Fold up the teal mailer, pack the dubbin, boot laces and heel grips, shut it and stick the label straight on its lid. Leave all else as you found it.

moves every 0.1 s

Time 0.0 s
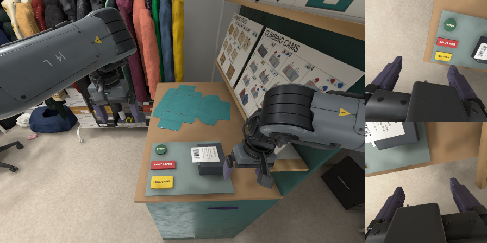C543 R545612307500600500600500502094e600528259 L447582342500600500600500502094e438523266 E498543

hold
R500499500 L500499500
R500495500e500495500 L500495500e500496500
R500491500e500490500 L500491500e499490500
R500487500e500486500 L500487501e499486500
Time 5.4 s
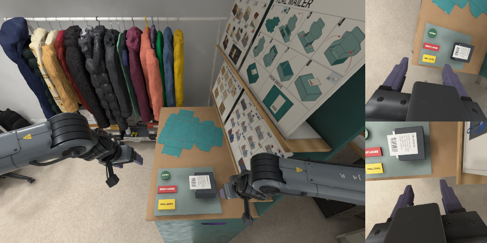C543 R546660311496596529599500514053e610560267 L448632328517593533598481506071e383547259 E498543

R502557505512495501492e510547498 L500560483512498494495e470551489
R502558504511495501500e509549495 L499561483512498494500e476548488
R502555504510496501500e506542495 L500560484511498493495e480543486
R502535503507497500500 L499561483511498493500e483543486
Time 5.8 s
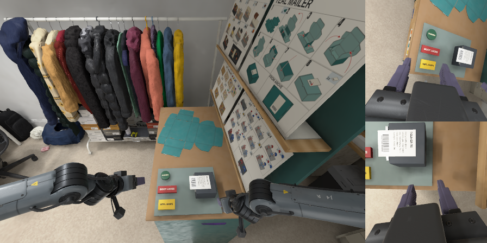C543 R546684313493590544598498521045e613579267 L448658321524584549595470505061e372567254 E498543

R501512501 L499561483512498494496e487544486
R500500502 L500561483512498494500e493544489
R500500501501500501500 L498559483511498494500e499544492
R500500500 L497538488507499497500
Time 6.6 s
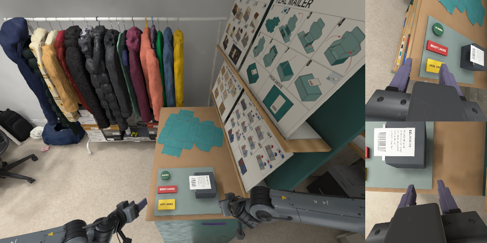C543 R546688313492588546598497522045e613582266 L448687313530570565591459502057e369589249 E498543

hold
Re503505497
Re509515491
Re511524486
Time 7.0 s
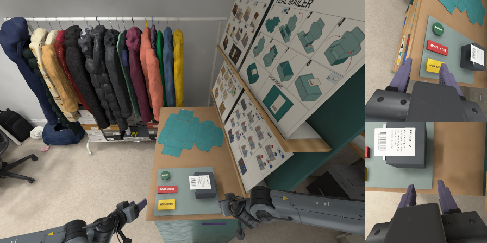C543 R546687313492588546597497522045e615585264 L448687313530570565591459502057e369589249 E498543

Re511525485
Re510526484
Re508526484
Re505525485
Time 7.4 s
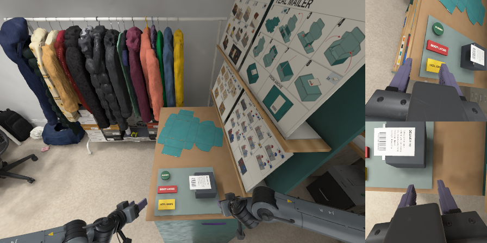C543 R546688313492588546598497522045e619596257 L448687313530570565591459502057e369589249 E498543

Re504523486
Re503524485
Re501525484
Re500524485
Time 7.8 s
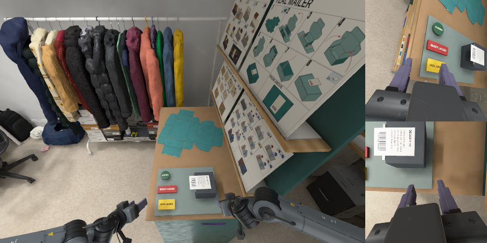C543 R546687313492588546597497522045e620607251 L448687313530570565591459502057e369589249 E498543

Re498523485
Re497524484
Re496524484
Re494525484
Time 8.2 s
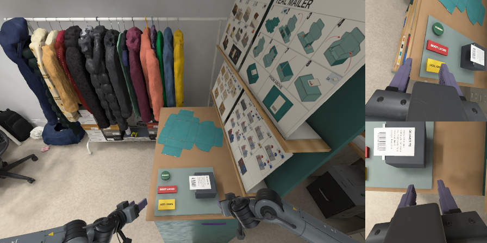C543 R546688313492588546597497522045e619617244 L448688313530570565591460502057e369589249 E498543

Re492525484
Re490525483
R499500500e488526483
Re486526482
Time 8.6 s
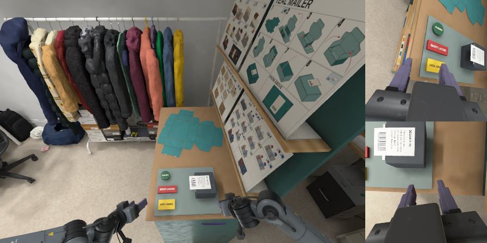C543 R546688313492588546597497522045e614628237 L448688313530570565591459502057e369589249 E498543

Re484526482
Re481526481
Re481523483
hold
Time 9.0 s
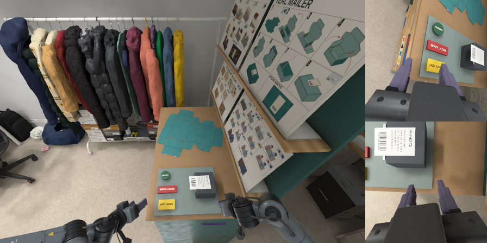C543 R546688313492588546597497522045e606639229 L448688313530570565591459502057e369589249 E498543

R501500500
hold
hold
hold
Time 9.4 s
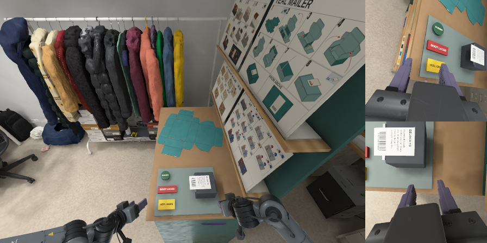C543 R546688313492588546597497522045e606640229 L448688313530570565591459502057e369589249 E498543

Le498505496
Le494512488
Le493516484
Le494519482
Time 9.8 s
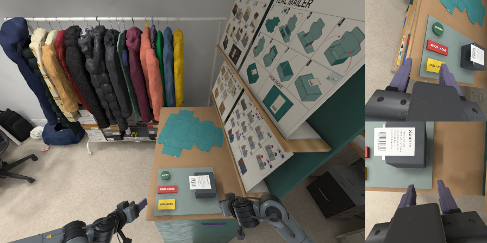C543 R546687313492588546597497522045e606640229 L448687313530570565591460502057e367593245 E498543

Le494518482
L500500500e496518483
Le497518483
Le498517484
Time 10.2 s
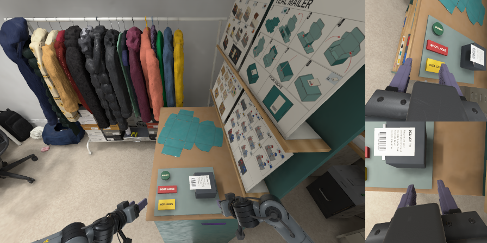C543 R546688313492588546598497522045e606640229 L448688313530570565591460502057e365602237 E498543

L500500500501500500500e498516484
L500500500e499516484
Le500516484
Le501517485
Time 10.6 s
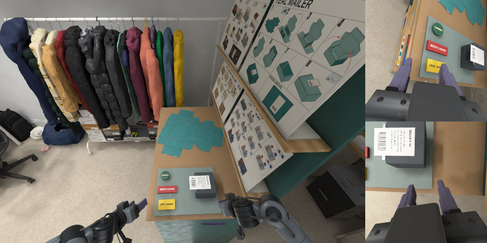C543 R546688313492588546598497522045e606640229 L448688313530570565591460502057e365609231 E498543

Le502517485
Le503517484
Le504517484
R500501500 Le505518484
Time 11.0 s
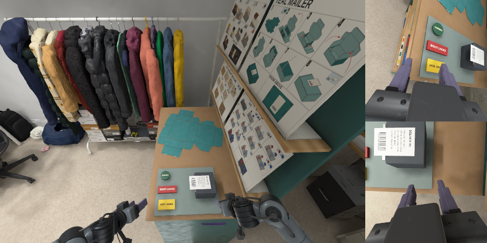C543 R546688313492588546597497522045e606640229 L448688313530570565591459502057e366616224 E498543

Le506519484
Le508520483
Le510521482
Le512521482
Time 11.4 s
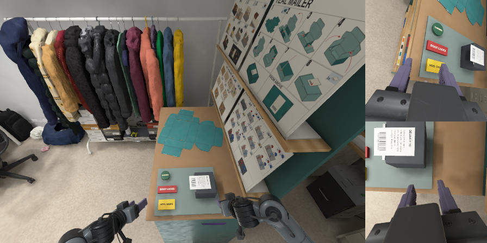C543 R546688313492588546597497522045e606640229 L448687313530570565591459502057e370625216 E498543

Le514522481
Le517523481
Le514519485
hold
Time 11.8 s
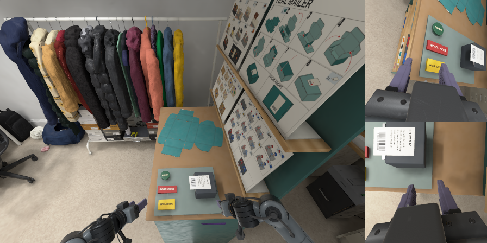C543 R546688313492588546597497522045e606640229 L448687313530570565591459502057e376634209 E498543

hold
hold
Re492507494 L500500500
Re481517487
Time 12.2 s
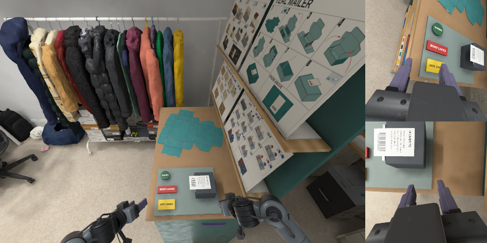C543 R546688314492588546597497522045e605641228 L448687313530570565591459502057e376634208 E498543

Re475521483
Re472521483
Re470519483
Re470517484
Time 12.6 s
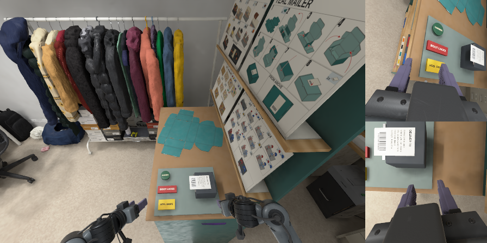C543 R546688313492588546597497522045e593650220 L448687313530570565591459502057e376634208 E498543

Re470515484
Re477510488
hold
hold
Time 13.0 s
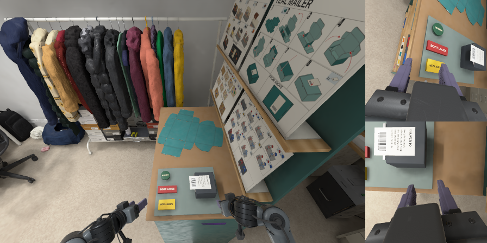C543 R546688313492588546597497522045e583655216 L448688313530570565591459502057e376634208 E498543

hold
hold
hold
B502501499
B508504497
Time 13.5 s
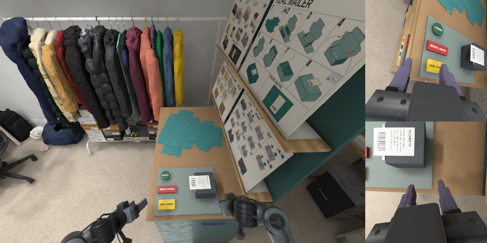C543 R546688313492588546598497522045e584655216 L448688313530570565591459502057e376634208 E498543

B515508495
B522512492
B529516490
B535519488
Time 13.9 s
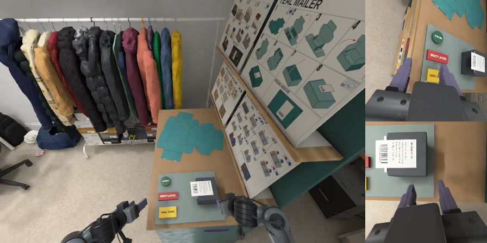C543 R546688313492588546597497522045e585655214 L448688313530570565591459502057e377634206 E498543

B540522486
B546525484
B551527482
B554529480
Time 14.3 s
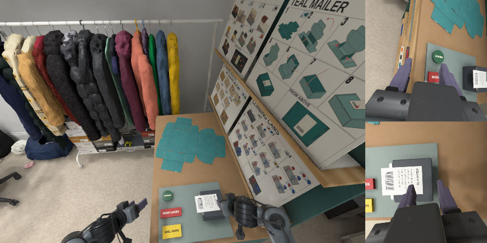C543 R546688313492588546597497522045e584655216 L448688313530570565591460502057e376634208 E498543

B557530479
B559531479
B561532479
B562533478
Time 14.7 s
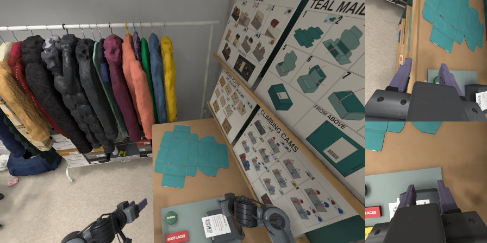C543 R546688313492588546597497522045e585655213 L448688313530570565591459502057e378634204 E498543

B562533478
B561532478
B559531479
B557530480
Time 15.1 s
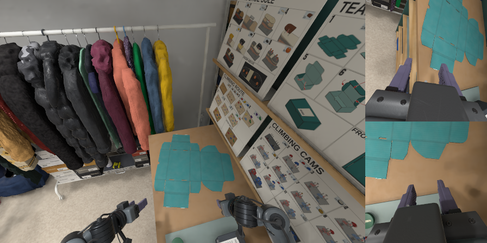C543 R546688314492588546598497522045e585655213 L448688313530570565591459502057e378634204 E498543

B553528481
B549526482
B544524484
B539521486
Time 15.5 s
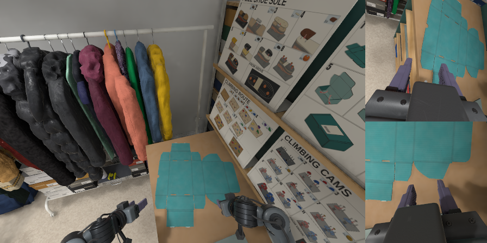C543 R546688314492588546598497522045e584655216 L448688313530570565591459502057e376634208 E498543

B533518489
B527515491
B520511493
B510506495
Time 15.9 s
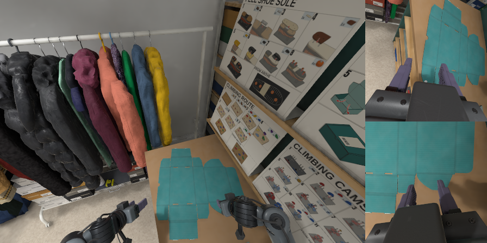C542 R546688314492588546598497522045e584655215 L448687313530570565591460502057e377634208 E498543

hold
hold
hold
hold
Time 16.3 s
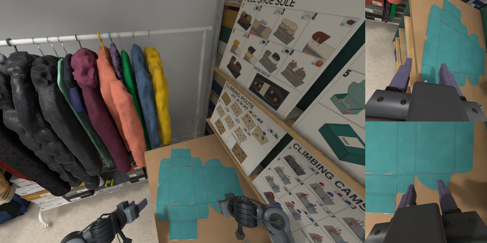C543 R546688313492588546598497522045e584655216 L448688313530570565591459502057e376634208 E498543

hold
hold
E497512
E490539
E481569
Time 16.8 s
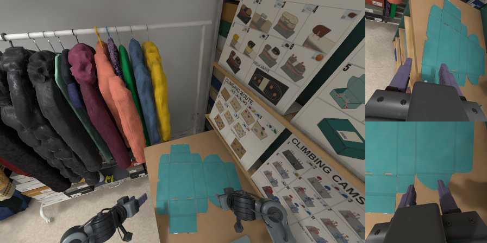C544 R546687314492588546597497523045e584654217 L447687313529570565591459502057e376634208 E498544

E476588
E476586
E483563
hold
